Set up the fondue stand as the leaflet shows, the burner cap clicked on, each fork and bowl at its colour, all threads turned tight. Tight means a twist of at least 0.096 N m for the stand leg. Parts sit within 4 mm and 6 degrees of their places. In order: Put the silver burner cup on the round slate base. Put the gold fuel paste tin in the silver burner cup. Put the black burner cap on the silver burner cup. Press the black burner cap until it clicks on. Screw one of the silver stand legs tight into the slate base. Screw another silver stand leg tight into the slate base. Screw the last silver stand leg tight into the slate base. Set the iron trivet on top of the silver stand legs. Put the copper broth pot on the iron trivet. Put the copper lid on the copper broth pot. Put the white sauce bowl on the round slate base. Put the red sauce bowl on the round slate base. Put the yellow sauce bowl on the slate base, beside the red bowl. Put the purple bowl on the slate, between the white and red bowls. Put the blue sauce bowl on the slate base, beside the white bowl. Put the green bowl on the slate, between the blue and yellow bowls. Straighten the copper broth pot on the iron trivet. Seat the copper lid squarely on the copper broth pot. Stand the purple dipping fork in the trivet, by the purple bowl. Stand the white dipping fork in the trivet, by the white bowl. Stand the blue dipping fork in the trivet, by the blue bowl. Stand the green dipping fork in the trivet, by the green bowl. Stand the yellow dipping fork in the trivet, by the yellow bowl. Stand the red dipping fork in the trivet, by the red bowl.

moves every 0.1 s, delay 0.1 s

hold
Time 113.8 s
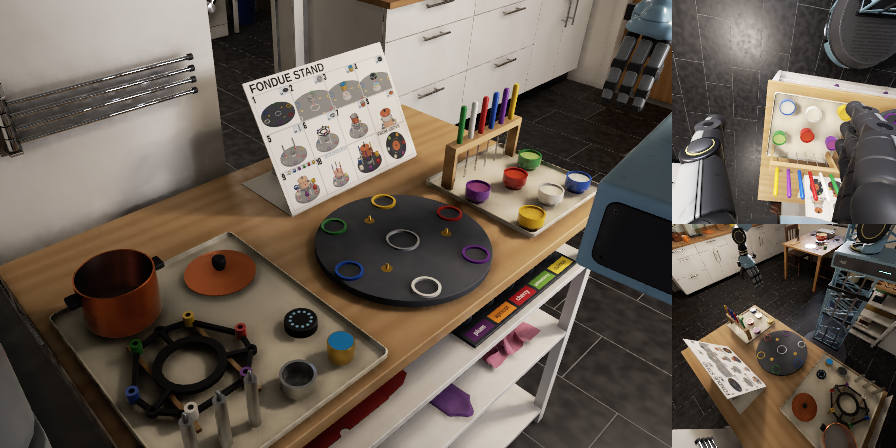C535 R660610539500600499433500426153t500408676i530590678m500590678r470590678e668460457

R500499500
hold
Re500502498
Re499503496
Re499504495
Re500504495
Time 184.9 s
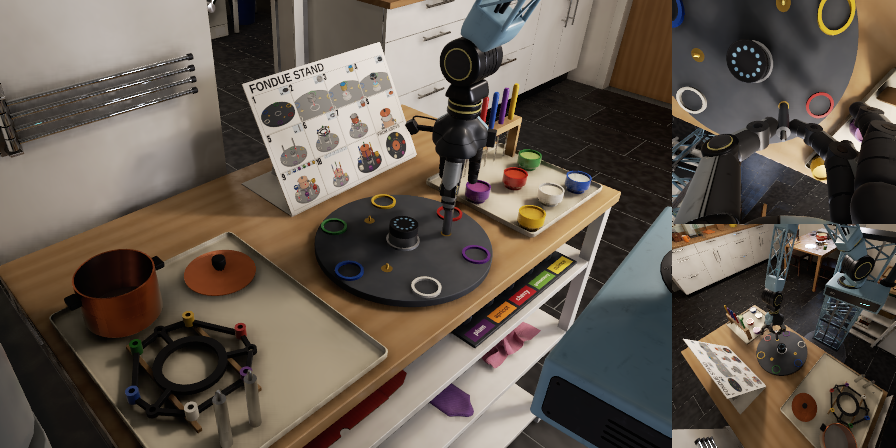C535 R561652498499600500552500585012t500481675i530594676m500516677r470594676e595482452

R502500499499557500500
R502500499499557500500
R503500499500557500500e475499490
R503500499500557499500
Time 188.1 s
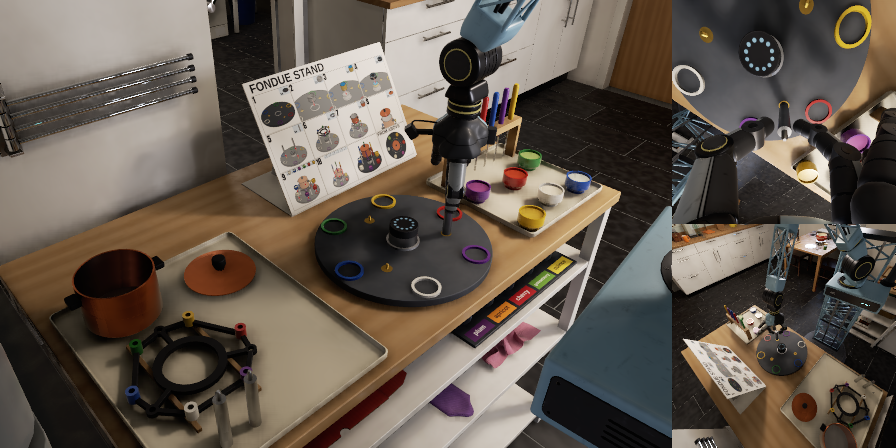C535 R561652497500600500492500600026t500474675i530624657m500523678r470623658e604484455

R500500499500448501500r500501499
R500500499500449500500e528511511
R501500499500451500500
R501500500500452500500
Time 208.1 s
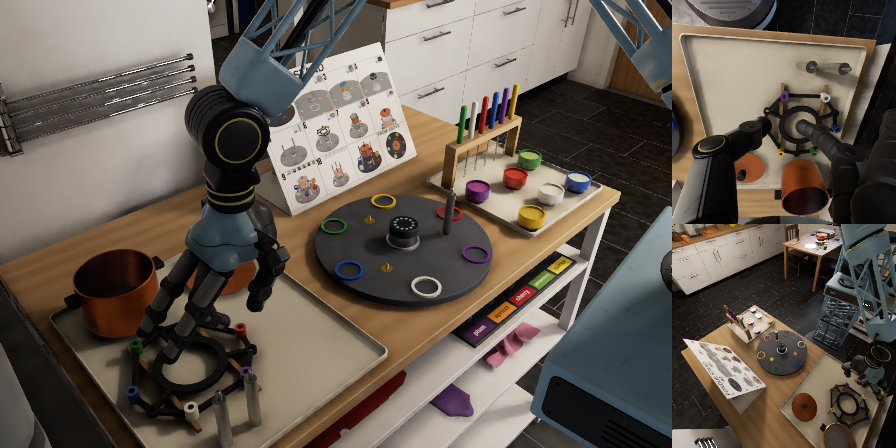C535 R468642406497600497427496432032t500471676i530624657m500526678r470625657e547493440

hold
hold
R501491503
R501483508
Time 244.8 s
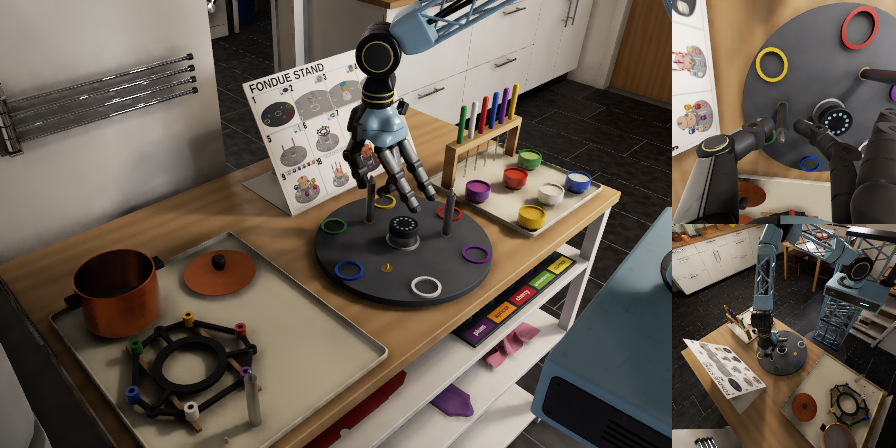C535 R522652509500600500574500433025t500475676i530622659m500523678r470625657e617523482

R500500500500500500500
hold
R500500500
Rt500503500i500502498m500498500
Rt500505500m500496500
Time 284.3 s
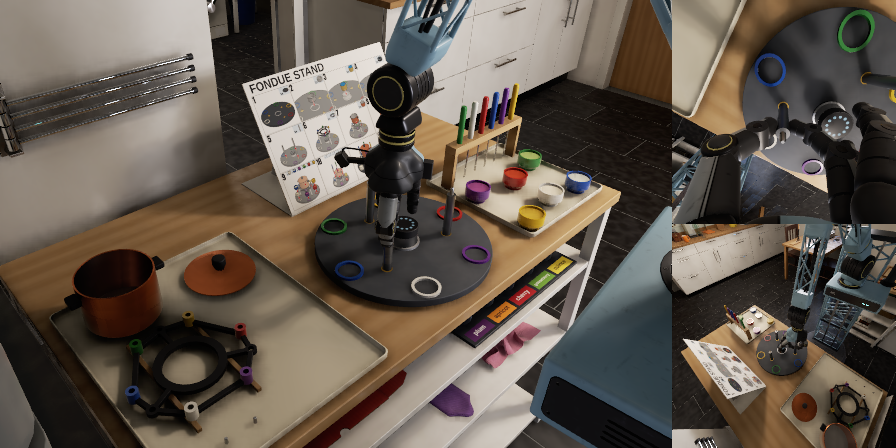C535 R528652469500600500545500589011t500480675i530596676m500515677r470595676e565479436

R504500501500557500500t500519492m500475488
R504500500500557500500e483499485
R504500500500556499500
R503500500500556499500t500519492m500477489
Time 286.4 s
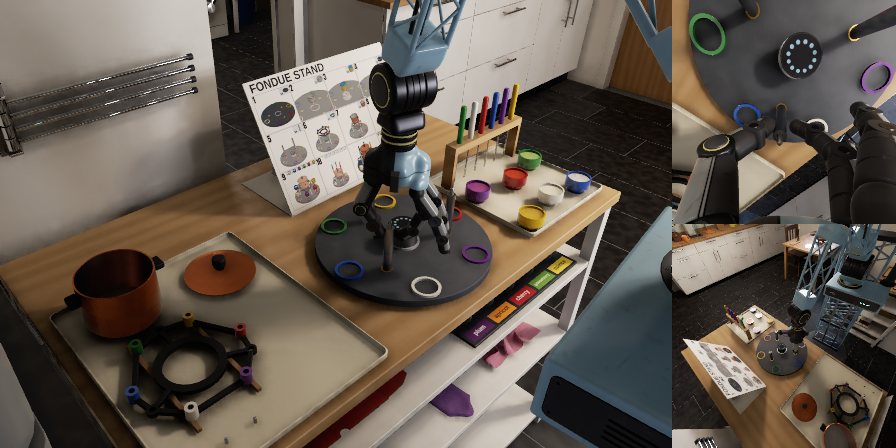C535 R529652469500600501600500506022t500474676i530595676m500519677r470595676e555479428

R500500500500443500500t500499499e523500519
R500499499500444500500t500501500i500504498m500501500r500504498
R499499500499444501500i500516491m500502500r500516491
R499500500499444501500i500522486m500503501r500522487
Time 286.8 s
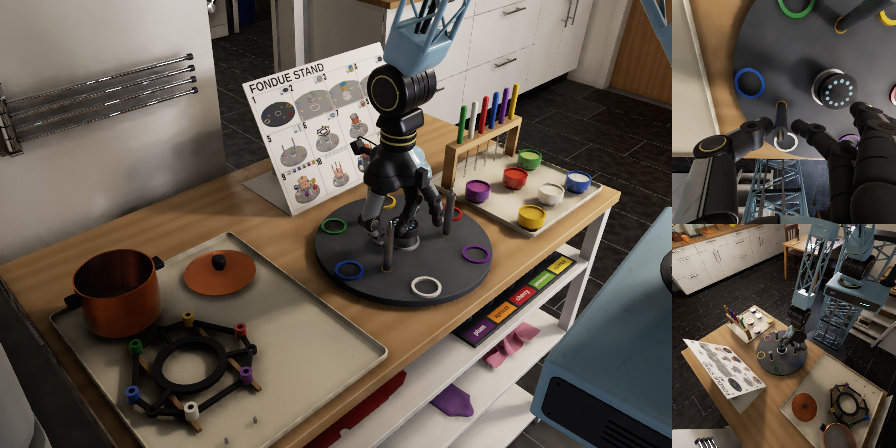C535 R528652469500600501559499580024t500474675i530597676m500520677r470597676e565479436

R500500500500444500500i500522486r500522486
R499500499500444500500i500514490r500515489
R499500499500444500500i500509493m500501500r500508493
R500500500500444500500r500505496e525506521
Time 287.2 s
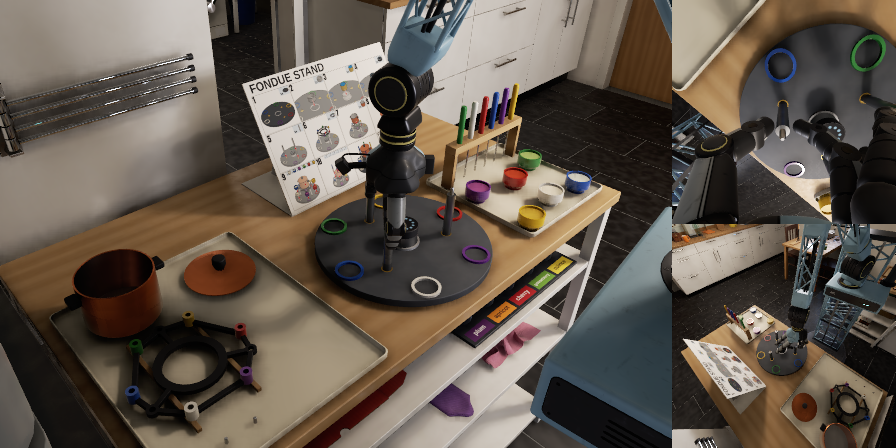C535 R528652469500600500477500597025t500475675i530621660m500523678r470621661e573481443

R500500499500445500500i500505496
R500500499499446501500
R499500499499447501500
R500500500500449500500
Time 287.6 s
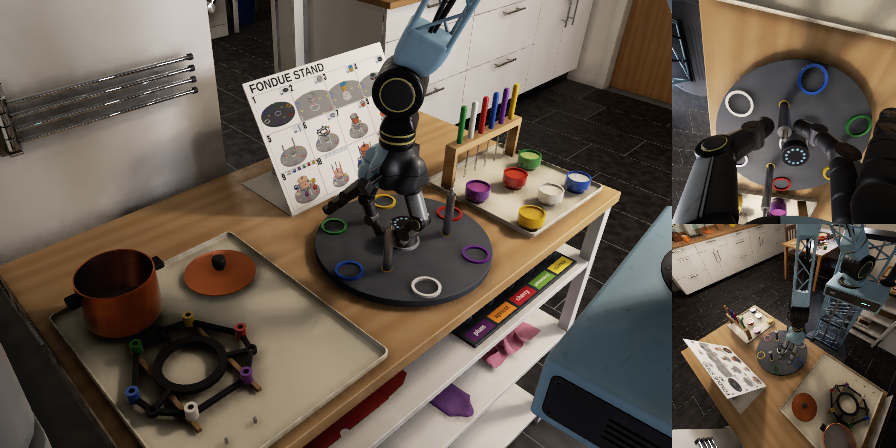C535 R528652469500600500412500547026t500475675i530624658m500523678r470625657e584484451

R500500500501450500500
R500500499500450500500e524512517
R501500499500451500500
R501500500500453501500
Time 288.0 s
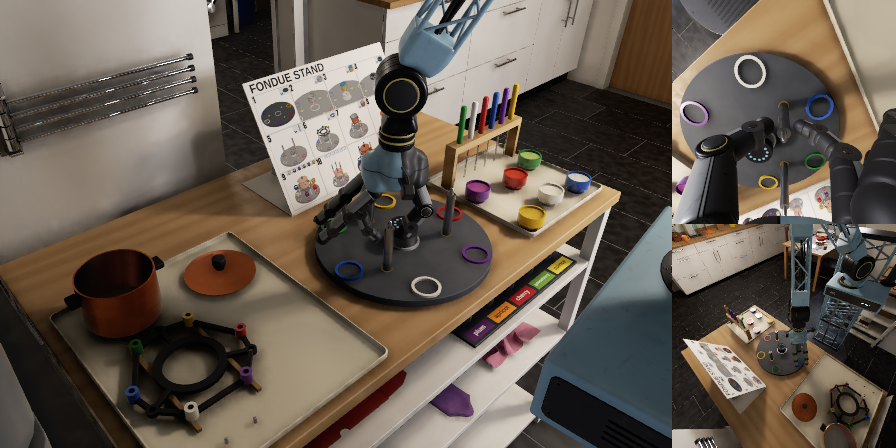C535 R528652469500600500404500472026t500475675i530625657m500523678r470624657e593489458

R500500499500454501500e521513516
R500500500500454500500
R501500501500454500500
R500500500500455500500e519515514
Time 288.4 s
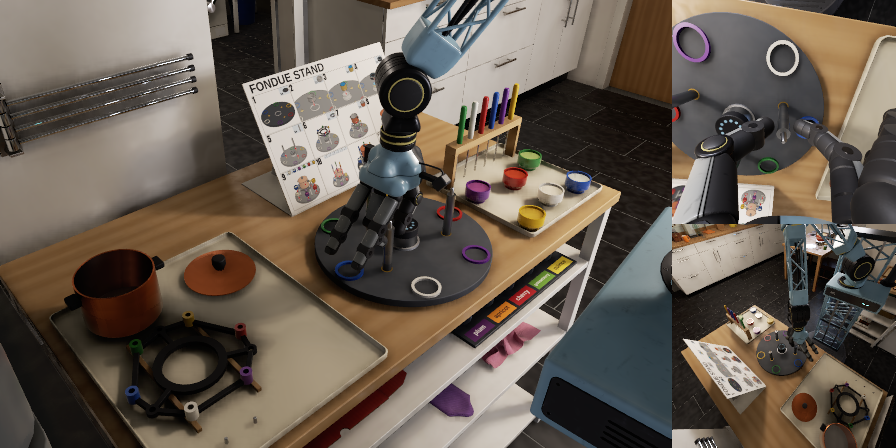C535 R528652469500600500446500416026t500475675i530625657m500523678r470624657e602495465

R500500500501456500500
R501500500501457501500e516514511
R500500500500458501500
R500500500500458500500
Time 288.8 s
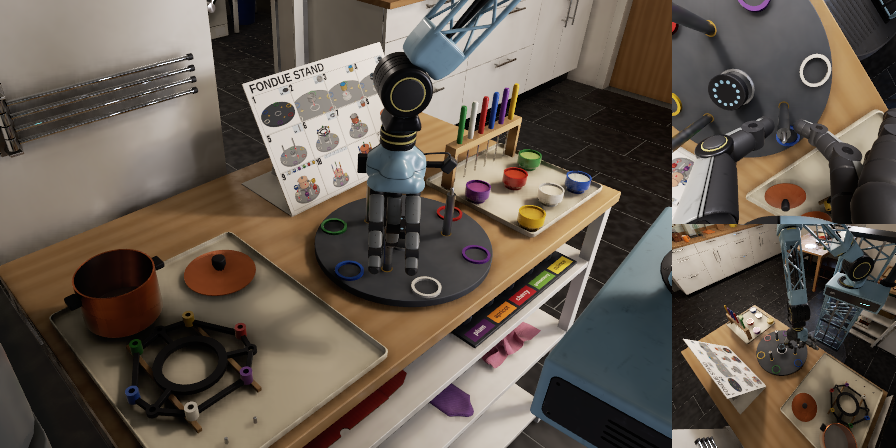C535 R529652469500600500510500401026t500475675i530625657m500523678r470624657e609501470

R500500500501458500500e513515510
R500500500501459500500
R501500500500459500500
R500500501500468500500e510511507
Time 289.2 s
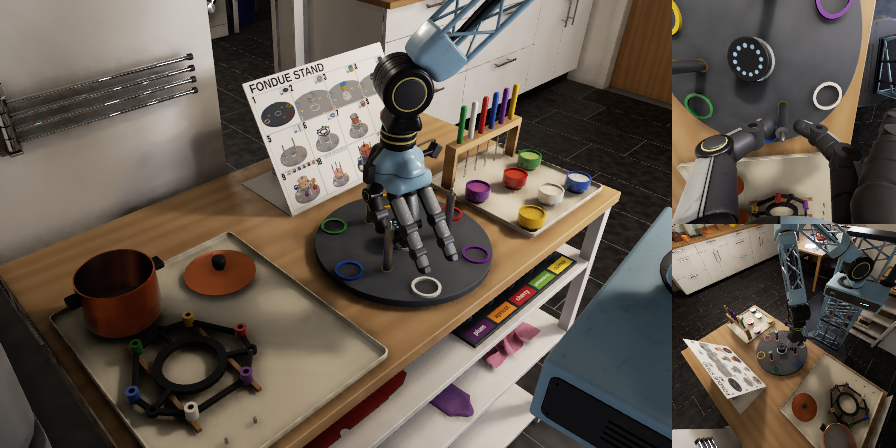C535 R529652469500600500568500426026t500475675i530625657m500523678r470624657e615507474

R500500500500485500500
hold
hold
hold
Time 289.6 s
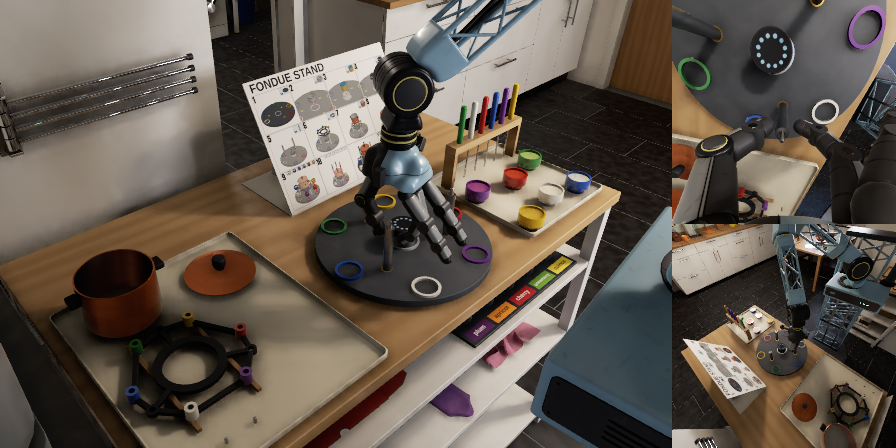C535 R529652469500600500582500443026t500475675i530625657m500523678r470624657e616508475

Rt500502500m500497500
Rt500504500m500495500
hold
Rt500504500m500495500
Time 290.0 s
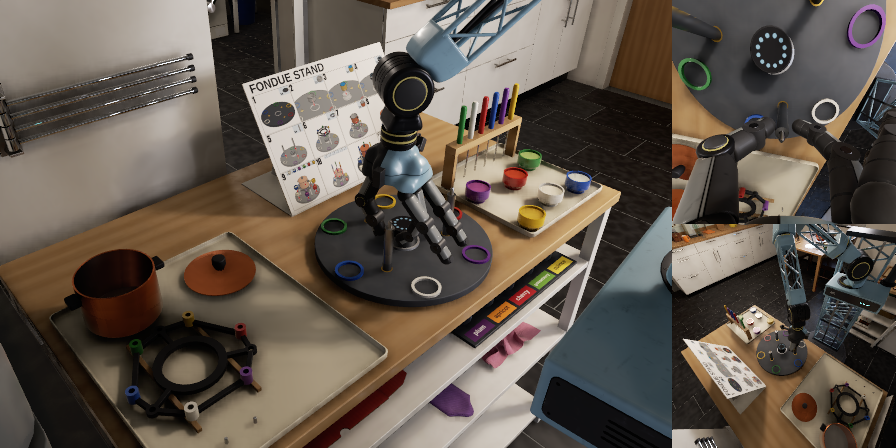C535 R529652469500600500582500442020t500477675i530625657m500519678r470624657e616508475

Rt500499500m500499500
R500500500500504500500t500506498i500498502m500490496r500498502
R500500500500519500500t500515494i500495505m500478489r500495504
R500500499500534500500t500524489i500493506m500465481r500493506e491489494
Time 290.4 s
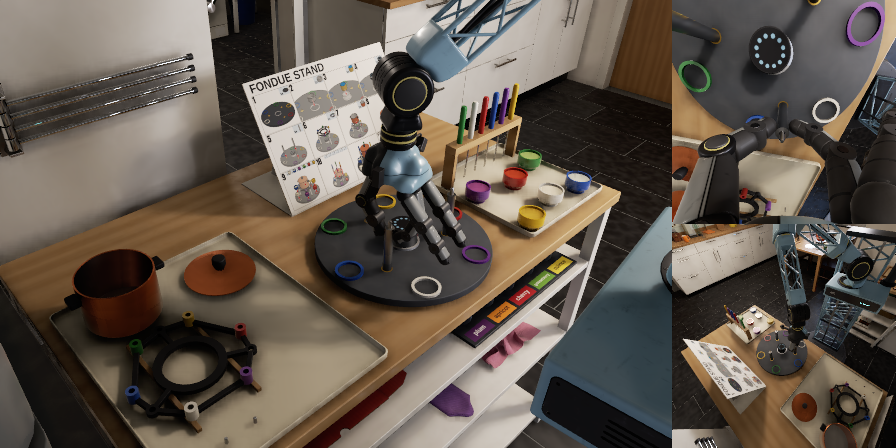C535 R529652469500600500574500433013t500479675i530623658m500515677r470623659e615507474

R499500499500541500500t500525488i500492507m500464479r500493506
R500499499499542500500t500525488i500492506m500463479r500492506
R499499499499542500500i500492506r500492506e488487490
R499499500500543500500i500492506r500492506
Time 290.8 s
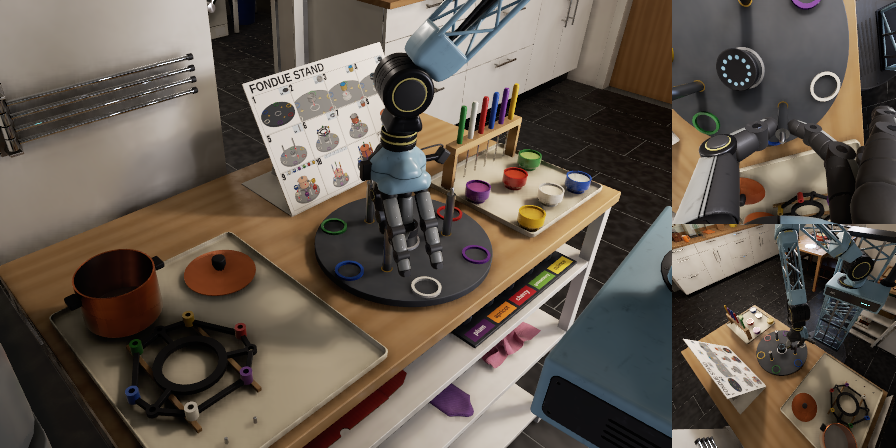C535 R529653469500600500519500402011t500480674i530614666m500514676r470613666e609501470

R500499500500543500500i500492505r500492505e485486489
R499499500500543500500
R500499501499544500500i500497502r500497502
R500499501499545499500i500496502r500496502e484487488
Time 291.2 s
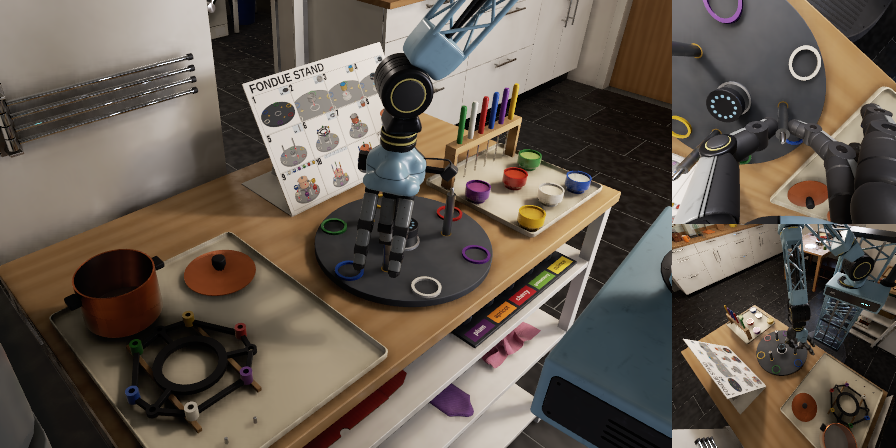C535 R528653468500600500455500411011t500481674i530606671m500515676r470606671e602495465

R500499501500546499500t500524489i500495503r500495502
R500499501500545500500i500497502r500497502e482487486
R500499501500545500500i500497501m500463479r500496502
R501500502500546499500i500499501m500464480r500496502
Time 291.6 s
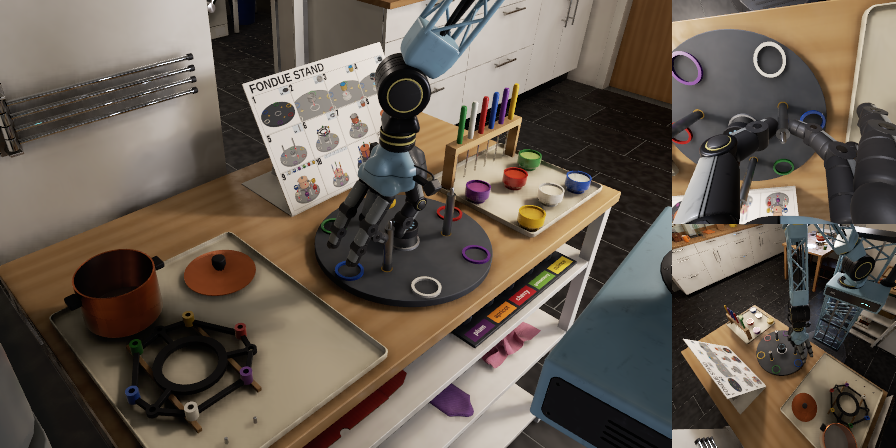C535 R528652468499600500408499461011t500481674i530602673m500515676r470602673e594489459

R501500502500547499500t500523489i500499500m500464480r500498501e481489485
R501499502500549500500t500522490i500498501m500465481r500498501
R502500502499551500500i500500499r500498501
R502500502499552499500i500499500r500498500
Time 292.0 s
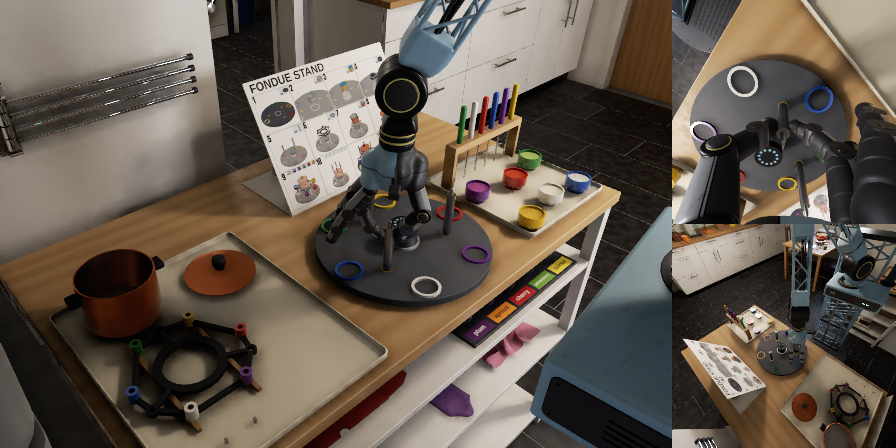C535 R528652469499600500406499534011t500481674i530600674m500515676r470599675e585485452

R502500502500553499500i500498501r500499500e479492483
R503500502500554499500i500496502r500499500
R503500502499555499500i500496502r500498501
R504500502499557499500
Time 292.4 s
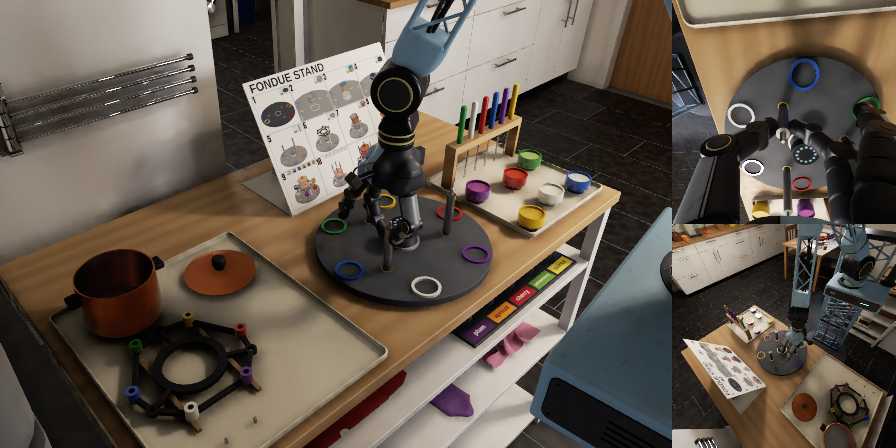C535 R527652469500600500461500592011t500481674i530597676m500515676r470597675e576481445

R504500501500557499500
R504500501500557499500
R504500500500557499500t500522490i500498500m500467482r500499500e481496484
R505500500500557499500e482497485
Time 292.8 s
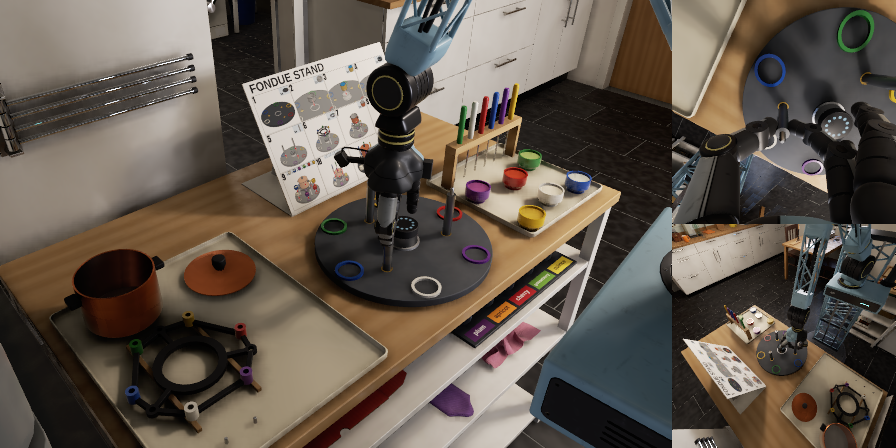C535 R527652469500600500545500589011t500480675i530596676m500514676r470595676e566479437

R505500500500556500500
R504500500500556500500m500468483
R504500499500557499500m500469483
R504500499499557499500
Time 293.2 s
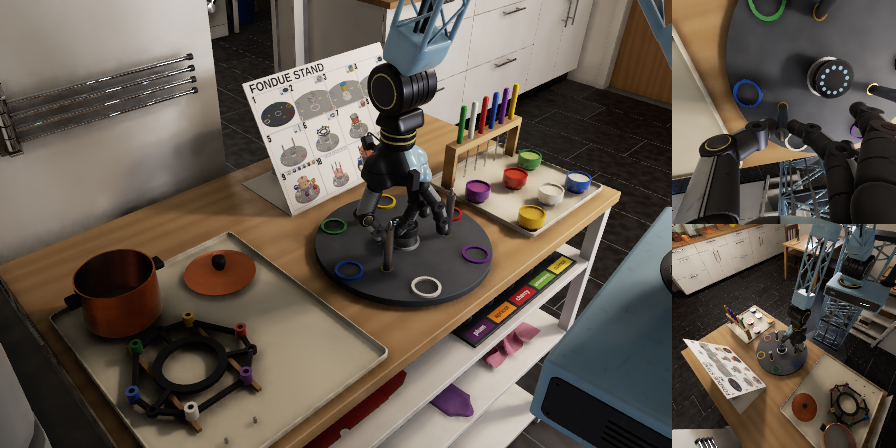C535 R528652469500600500597500523011t500479675i530594676m500514676r470594676e557479430

R503500499500557500500e481501484
R503500500500557500500
R503500500500557499500
R502500499500546499500t500522490m500471484
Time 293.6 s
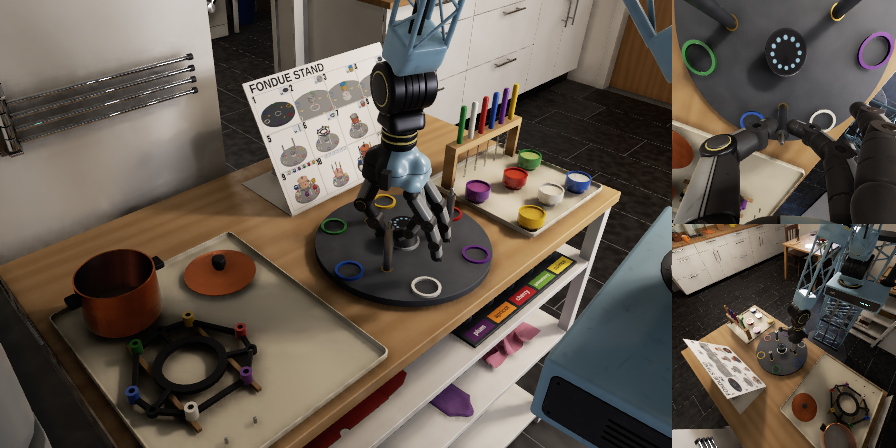C535 R529652469500600500581500441009t500481675i530594676m500512676r470594676e548480423

R500500498500523500500
R499500497500506500500t500518492m500473486
Rt500516493m500474487
Rm500475487
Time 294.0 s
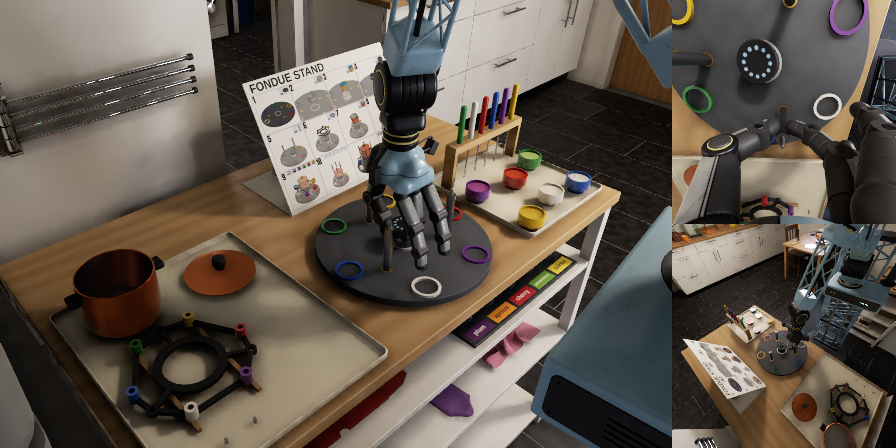C535 R529652470500600501566501425007t500483674i530594676m500512676r470594676e545480420

Rt500509497m500486494
Rt500501500m500498500
Rt500499500m500501500
hold
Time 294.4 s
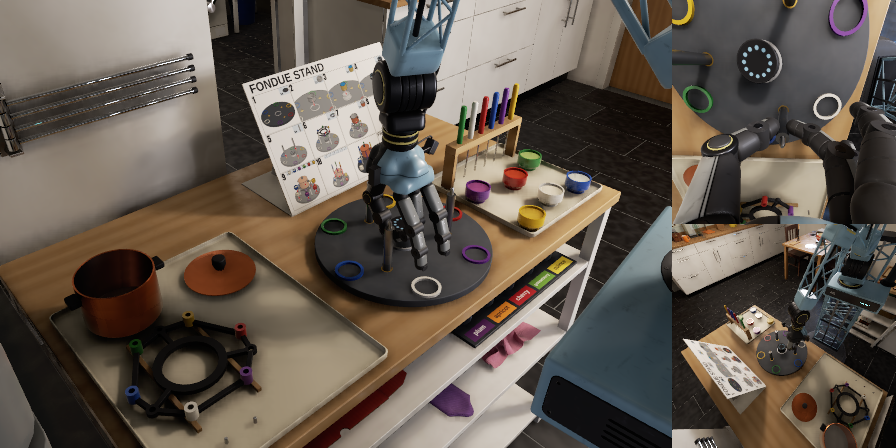C535 R529652470500600501566501425010t500481675i530594676m500514677r470594676e545480420

R498501497499489500500t500500499m500500499
R499500498499471500500t500500499m500500499e513498512
R500500499499457500500t500497499i500502499m500503499r500502499
R500500499500451500500t500497499
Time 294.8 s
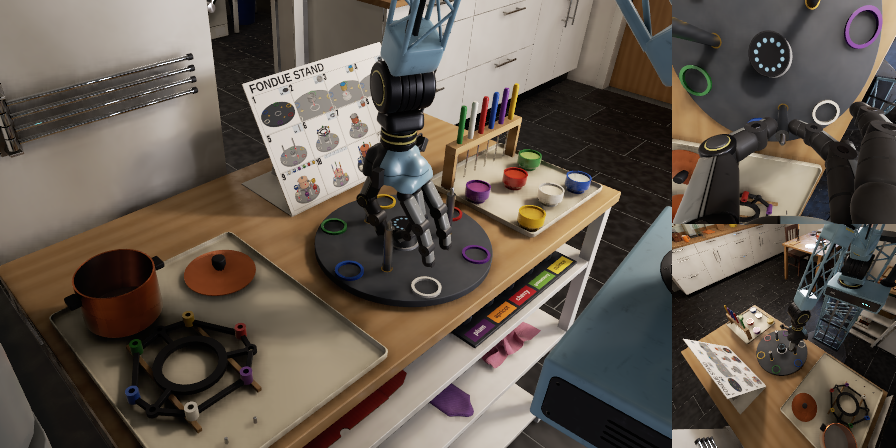C535 R529652469500600500589500454015t500478675i530594676m500516676r470595676e550479424

R500501498500450500500m500503500
R500500498499451500500m500501500
R500500500499461500500e517499514
R500500500500481500500
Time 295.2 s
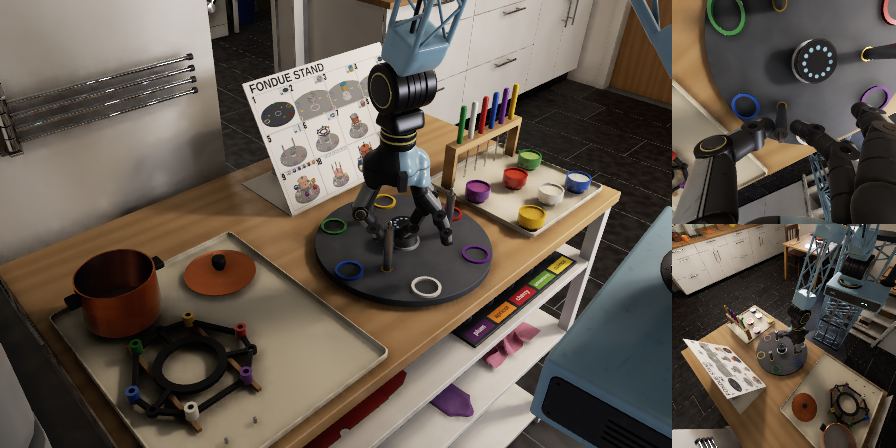C535 R528652469500600500598500522020t500475674i530596675m500518676r470596675e556479429

R500500499500495500500
Rt500502500
hold
hold
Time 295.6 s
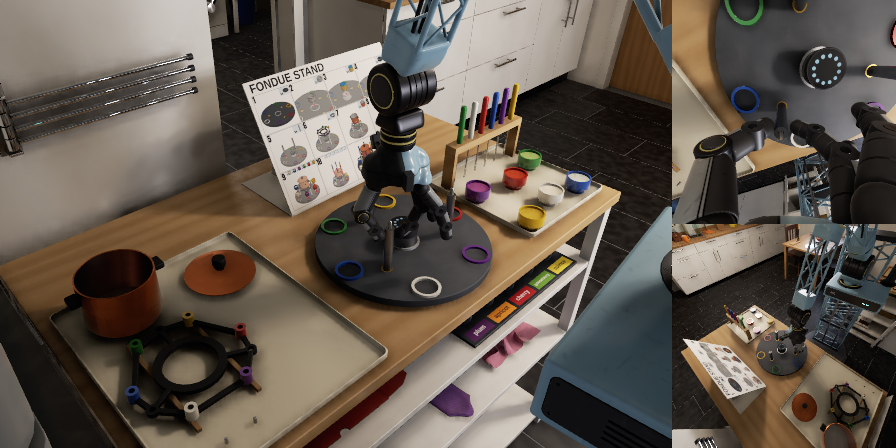C535 R528652469500600500596500526020t500476674i530596675m500518676r470596675e557479430

Rt500497501i500529482m500503502r500529481
R501500500500501500500t500496501m500500502
Rm500499502r500524484
R500500500t500498501m500497501
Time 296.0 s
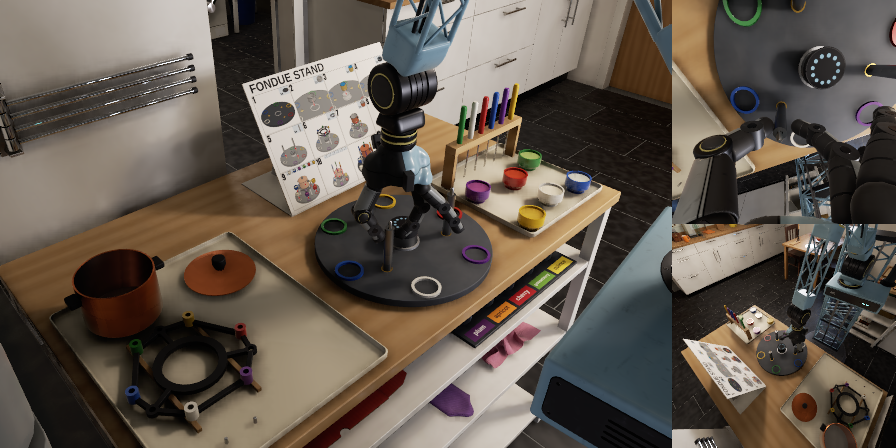C535 R529652469500600500597500525023t500473675i530623659m500519678r470623659e557479430

Rm500495500
R500500500500504500500m500499500
R500500500500520500500t500507498i500499500m500489496r500498502
R500500500500538500500t500501500i500501499m500499500r500499500
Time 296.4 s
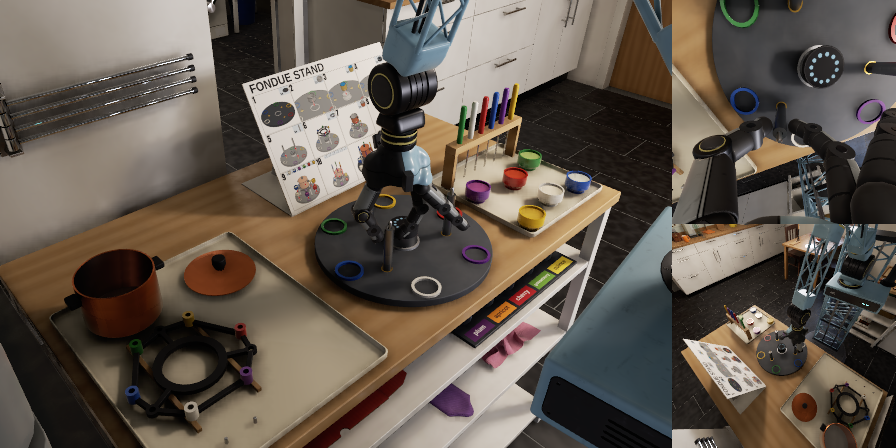C535 R529652469500600500599500512019t500473676i530623658m500515678r470625657e556479429

R500500499500546500500t500504500m500498500
R500500499500547500500t500504499i500503497m500493498e485501487
R500500500500548500500t500515495i500499500m500477489r500499501
R500500500501544500500t500525489i500495504m500463478r500497502
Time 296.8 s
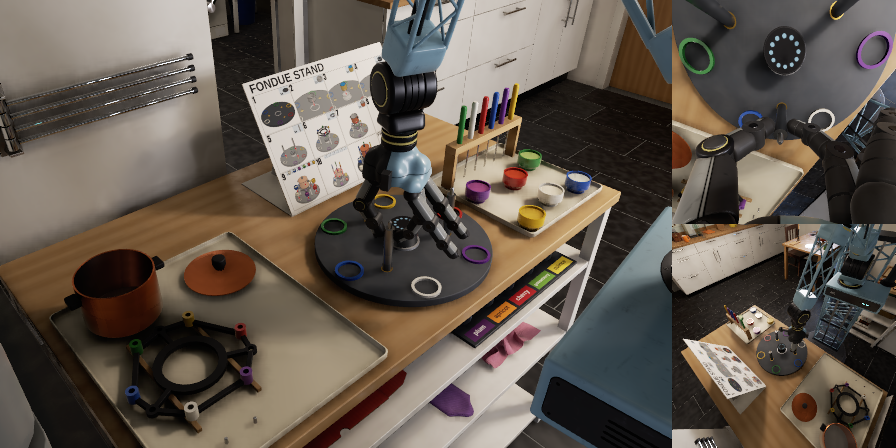C535 R529652469500600499583500444012t500477675i530620661m500512677r470619662e549480423

R499499500501527500500t500525489i500493506m500462477r500494505
R499499500500509500500i500494504m500462477r500493505
Rt500523490i500495503r500495503
Ri500496503m500462477r500496502
